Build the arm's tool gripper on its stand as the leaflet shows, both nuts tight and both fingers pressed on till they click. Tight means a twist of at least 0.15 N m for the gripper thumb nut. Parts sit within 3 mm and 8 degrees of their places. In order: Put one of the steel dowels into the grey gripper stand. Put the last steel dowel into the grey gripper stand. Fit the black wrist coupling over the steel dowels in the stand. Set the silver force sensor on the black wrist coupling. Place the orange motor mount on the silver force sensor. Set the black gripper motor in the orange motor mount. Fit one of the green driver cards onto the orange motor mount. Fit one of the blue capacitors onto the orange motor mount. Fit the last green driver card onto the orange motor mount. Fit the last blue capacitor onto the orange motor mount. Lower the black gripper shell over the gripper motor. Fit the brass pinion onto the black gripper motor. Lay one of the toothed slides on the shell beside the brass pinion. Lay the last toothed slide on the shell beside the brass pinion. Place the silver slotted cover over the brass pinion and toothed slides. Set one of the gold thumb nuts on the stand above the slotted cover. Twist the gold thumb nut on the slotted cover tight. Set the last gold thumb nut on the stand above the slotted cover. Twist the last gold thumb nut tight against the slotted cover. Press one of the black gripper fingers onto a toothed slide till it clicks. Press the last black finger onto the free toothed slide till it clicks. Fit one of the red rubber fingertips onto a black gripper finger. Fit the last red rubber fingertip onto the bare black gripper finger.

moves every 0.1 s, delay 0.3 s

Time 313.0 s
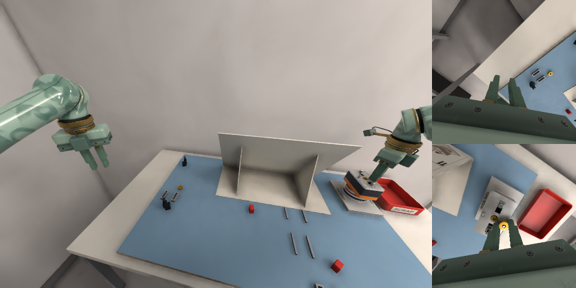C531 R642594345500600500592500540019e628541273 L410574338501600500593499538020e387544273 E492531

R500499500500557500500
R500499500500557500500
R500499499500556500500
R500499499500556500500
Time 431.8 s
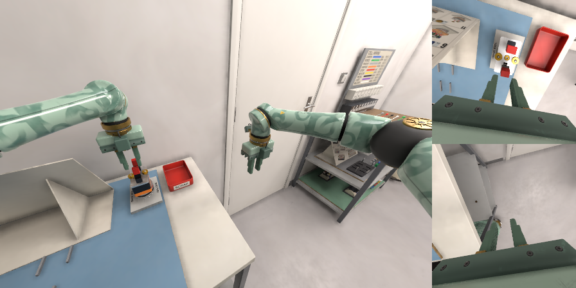C531 R537597357501600500587500549027e588535306 L433577342501600501588499548027e396532280 E492531

L493499448499496500512
L487500445499496500500
L480500441499495500500
L475500439499495499500
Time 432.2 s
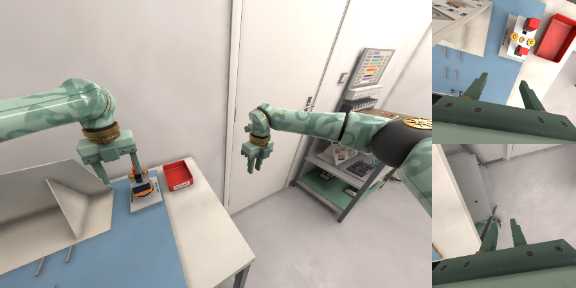C531 R537598357500600500587500549027e588535306 L434575324500600501585499553080e387529271 E492531

L473500442498496499500
L473500448498497500500
L479500462
L486500476
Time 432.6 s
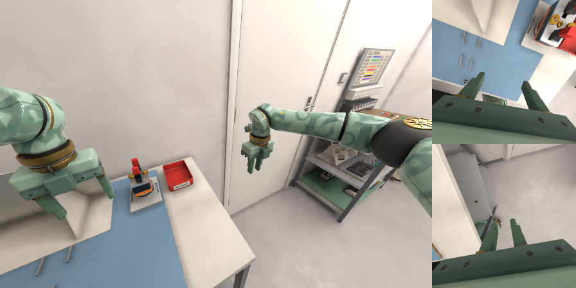C531 R537598357500600500587500549027e588535306 L425575300501600502581498558080e374529253 E492531

L493500489499499500500
L498500496
hold
hold
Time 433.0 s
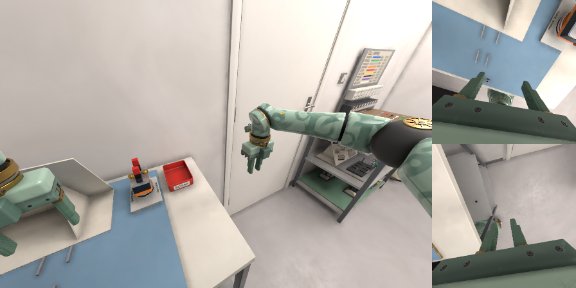C531 R537597357501600500587500549027e588535306 L417575287501600501580499560080e366533237 E492531

hold
hold
hold
hold
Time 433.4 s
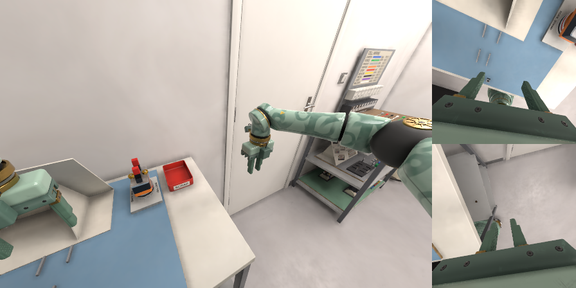C531 R537597357501600500587500549027e588535306 L417575286501600500580499561080e366533235 E492531

hold
hold
hold
hold
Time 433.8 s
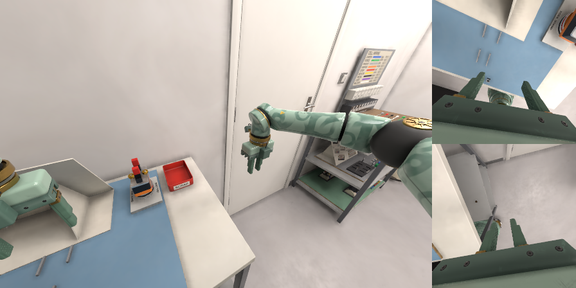C531 R537597357501600500587500549027e588535306 L417575286501600500580499561080e366533236 E492531

done
